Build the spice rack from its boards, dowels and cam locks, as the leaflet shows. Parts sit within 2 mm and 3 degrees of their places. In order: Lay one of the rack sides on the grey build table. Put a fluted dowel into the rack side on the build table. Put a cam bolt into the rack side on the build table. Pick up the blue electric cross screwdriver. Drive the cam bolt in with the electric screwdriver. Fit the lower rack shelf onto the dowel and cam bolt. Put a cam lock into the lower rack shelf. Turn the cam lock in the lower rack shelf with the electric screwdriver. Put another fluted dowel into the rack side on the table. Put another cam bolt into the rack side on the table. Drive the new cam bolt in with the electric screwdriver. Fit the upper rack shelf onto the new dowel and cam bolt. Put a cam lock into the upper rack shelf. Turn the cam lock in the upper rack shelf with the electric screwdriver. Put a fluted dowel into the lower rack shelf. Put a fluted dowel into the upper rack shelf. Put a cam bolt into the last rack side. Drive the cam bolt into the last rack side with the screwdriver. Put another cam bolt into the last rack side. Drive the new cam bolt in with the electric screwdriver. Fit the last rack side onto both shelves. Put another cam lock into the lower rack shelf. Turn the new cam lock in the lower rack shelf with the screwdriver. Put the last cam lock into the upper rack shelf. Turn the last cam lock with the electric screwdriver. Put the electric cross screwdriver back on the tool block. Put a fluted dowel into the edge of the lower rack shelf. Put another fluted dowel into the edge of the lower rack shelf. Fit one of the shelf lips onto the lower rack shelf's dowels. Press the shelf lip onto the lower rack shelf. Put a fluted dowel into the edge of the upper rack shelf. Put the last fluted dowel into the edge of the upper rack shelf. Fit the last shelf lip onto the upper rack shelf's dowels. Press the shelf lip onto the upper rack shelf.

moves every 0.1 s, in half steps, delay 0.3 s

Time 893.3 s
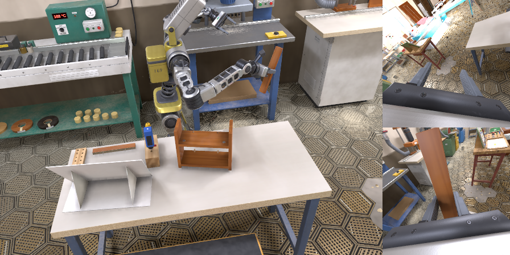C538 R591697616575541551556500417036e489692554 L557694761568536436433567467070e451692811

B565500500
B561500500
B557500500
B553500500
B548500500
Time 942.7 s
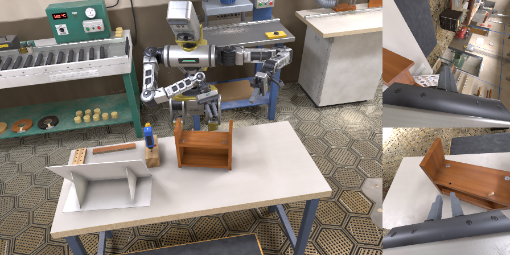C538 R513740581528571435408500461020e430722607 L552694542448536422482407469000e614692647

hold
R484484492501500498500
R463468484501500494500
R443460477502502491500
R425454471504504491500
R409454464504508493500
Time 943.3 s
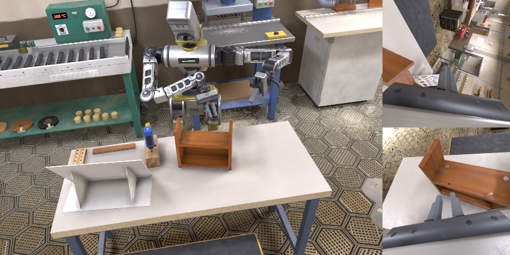C538 R512738580528571435408501461020e428721607 L552694542448536422482407469000e614692646

R396458461505512497500
R388468463504516499500e422490525
R383476466504518499500e424496533
R379486469504520501500
R378494470503522503500
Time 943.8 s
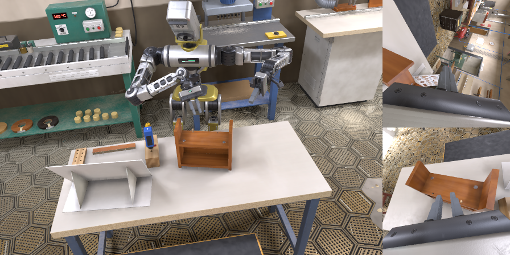C538 R490727571529571436406509466020e408717609 L552694542448536422482407469000e614692646

R378502474501524506500
R377506478501524506500
R376512480501526506500
R375516485501526506500
R376522489501526506500
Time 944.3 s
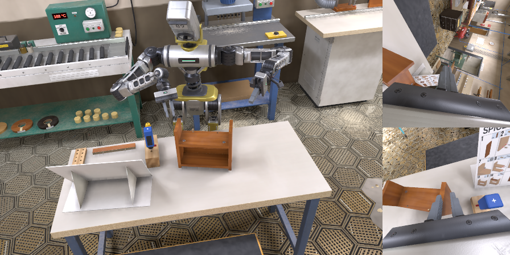C538 R459723563517573434402508483020e386715620 L552694542448536422482407469000e614692646

R377528493499526506500
R378532496499526506500
R380536498499526504500
R381542502497524505500
R384546505497524505500
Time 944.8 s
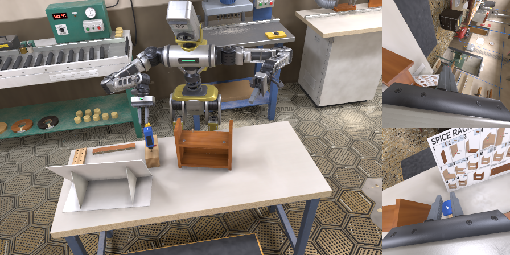C538 R425727559497574433400503508020e371714637 L552694542448536422482407469000e614692646

R387550509497524505500
R389554508497522503500
R391558510496520501500
R394562511498520500500
R396566511498520500500
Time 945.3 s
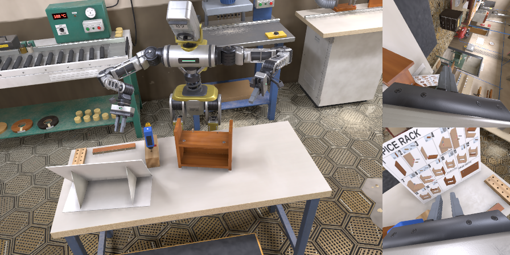C538 R388740560476572435406499533020e362712655 L552694542448536422482407469000e614692646

R399568508498518500500
R401570505498518500500
R404574503500516500500
R413572498500514500500
R423564496500512498500
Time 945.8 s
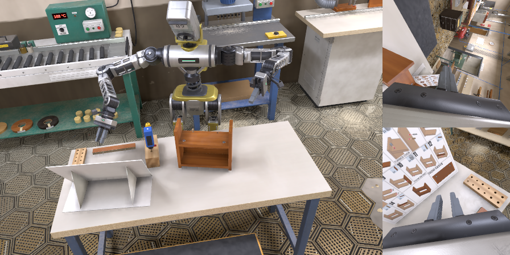C538 R359758562464570439414499550020e359711665 L552694542448536422482407469000e614692646

R439552496500510498500
R456538496500508500500
R479520497
R495506497
hold
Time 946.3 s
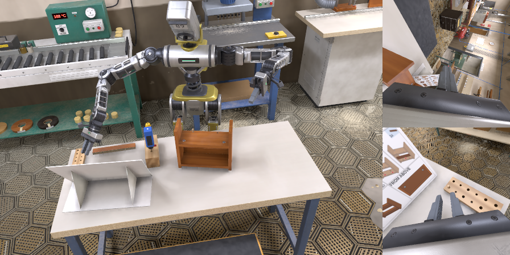C538 R337775562457571444420500561020e361717662 L552694542448536422482407468000e614692646

hold
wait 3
R489502482
R479508464
R475516455500498500500
R473522455
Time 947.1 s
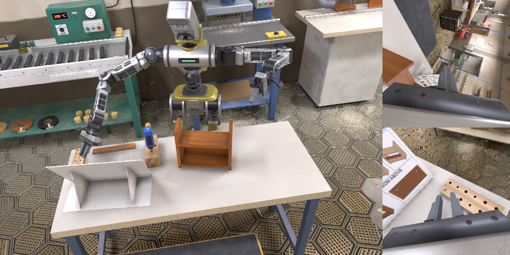C538 R333779562456571445422500562020e362718661 L552694542448536422482407469000e614692646

R480528470
R493534487
R498530499
R500522502
R500512500
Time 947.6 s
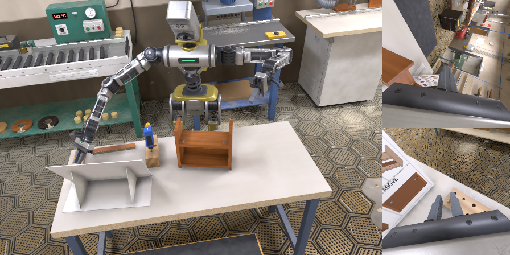C538 R326784552456571444421500562020e368723649 L552694542448536422482407468000e614692646

R500504500
hold
hold
R500500500500500500480
hold
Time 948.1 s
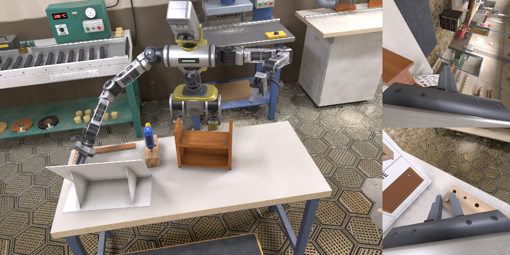C538 R326789551456571444421500562020e370726647 L552694542448536422482407468000e614692646

hold
hold
R500496500
R500474500
R502448500500498500500
R516424500502496500500
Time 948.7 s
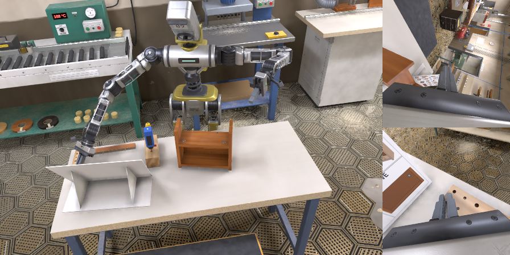C538 R326789551456571444421500562006e370725647 L552694542448536422482407469000e614692646

R537410501504492499500
R558402502508486498500
R575402503510482498500
R583406505509482496500
R590410505507480496500
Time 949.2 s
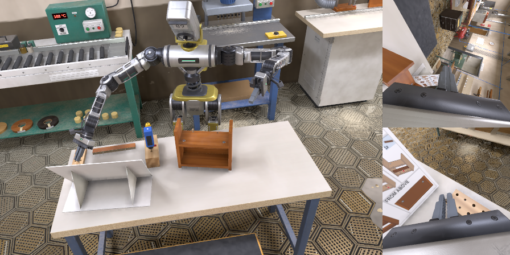C538 R330773552458571444419499559006e365719652 L552694542448536422482407469000e614692646

R594412504508478498500
R596416506508478498500
R600420507507476496500
R605424508507474496500
R611430508508474498500
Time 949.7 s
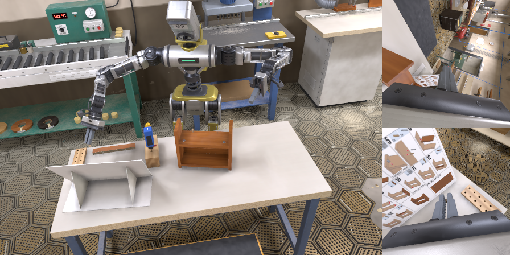C538 R353747553470576443410497543006e361709656 L552694542448536422482407469000e614692646

R613436510506474499500
R618440511503472497500
R620446510503470497500
R622454512503470497500
R626462513503468495500
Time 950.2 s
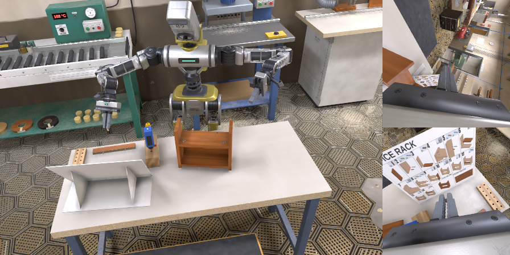C538 R382727555485580442402497521006e362706650 L552694542448536422482407468000e614692646

R628470512501468496500
R629478514500468498500
R629488516498468499500
R629496516497468497500
R629506514497466495500
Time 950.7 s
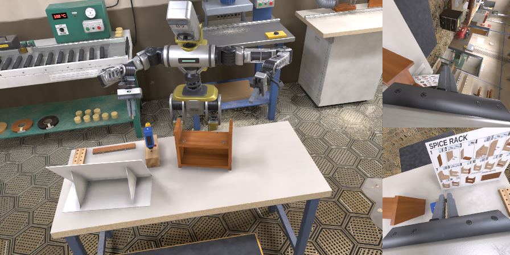C538 R417715559504581442400499492006e369704636 L552694542448536422482407468000e614692646

R629514514497466495500
R627524517495468495500
R625534517495468495500
R621544516493468496500
R617552515493468496500
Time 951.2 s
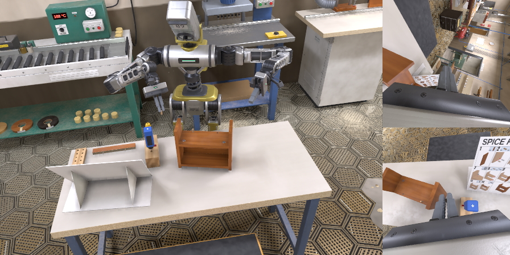C538 R453714563524579444408501461006e382706621 L552694542448536422482407468000e614692646

R611562517493470496500
R607566516493472496500
R596568514493474496500
R583568511495478495500
R564558509497484495500
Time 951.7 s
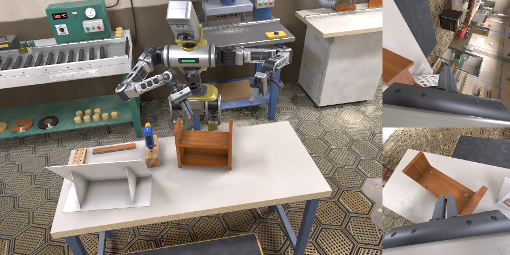C538 R486728568543575450424501435006e398714612 L552694542448536422482407468000e614692646

R545544506497488497500
R523524503498492499500
hold
hold
hold
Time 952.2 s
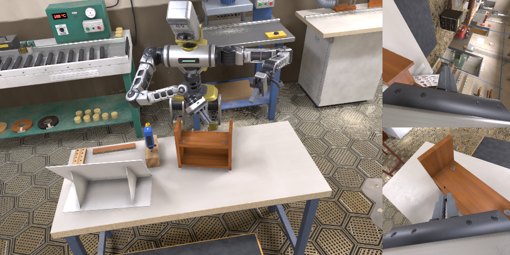C538 R506743571554571456437500423006e409724611 L552694542448536422482407468000e614692646

hold
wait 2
R515502486
R533504474
R541504472
R537504473
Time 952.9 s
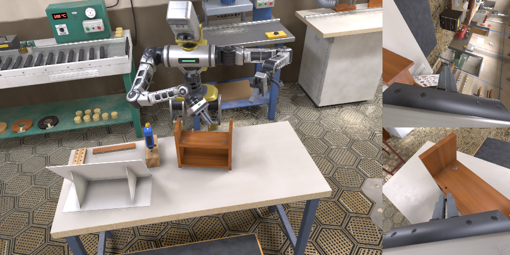C538 R508745571556571457438500421006e410724611 L552694542448536422482407469000e614692646

R526506479
R516508488
R507508494
R502508500
R498506500
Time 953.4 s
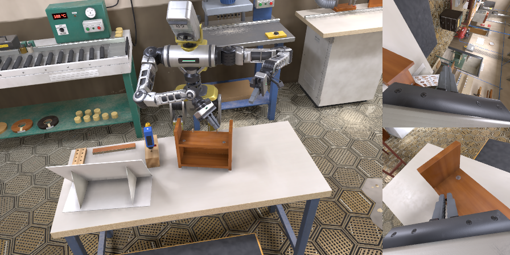C538 R517746564556571457439500421006e419723608 L552694542448536422482407468000e614692646

R498504499
hold
R502502500
R502502501
R501502504
